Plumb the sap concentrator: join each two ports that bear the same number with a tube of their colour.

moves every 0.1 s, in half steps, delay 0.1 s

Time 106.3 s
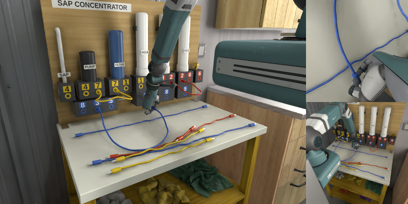C518 R501587489525569568435564459002t518535606i518558608m506545563e533461423

R486488523
R494494511t501510495i501488493m500500499
Rt501507497i500492495
hold
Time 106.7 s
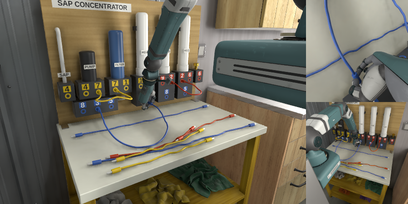C518 R498585493525569568435564459002t518535606i518558608m506545562e533463423

hold
hold
hold
R501500502
hold
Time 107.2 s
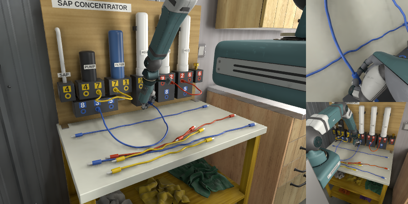C518 R498585493525569568435564459002t518535606i518558608m506545562e533463423

hold
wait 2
R498500505500500500500
R498500510
R497502512
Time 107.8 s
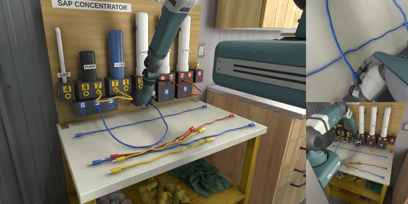C518 R498585494525569569435564459002t518535606i518558608m506545562e533463423

R497504512
R496502510
R494498511
R493498509
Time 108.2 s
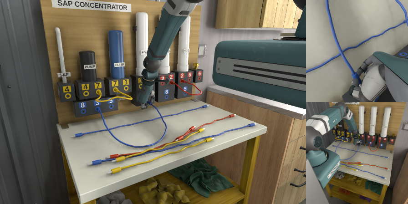C518 R497585497525569568435564459002t518535606i518558608m506545562e533466424

R491496510
R491494508
R492490506i502491495m500500501
R494492507t499510496i502489494
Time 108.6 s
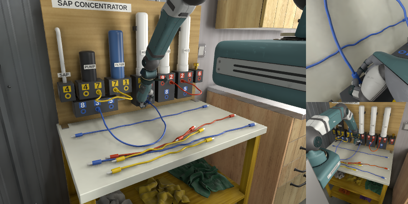C518 R495585498525569568435564459002t519535606i518558608m506545562e533467424

R498496510t500511495i503487493
R498500510t500513493i503486491
R497502508t501515492i504484490
R496498506t501516491i504483489
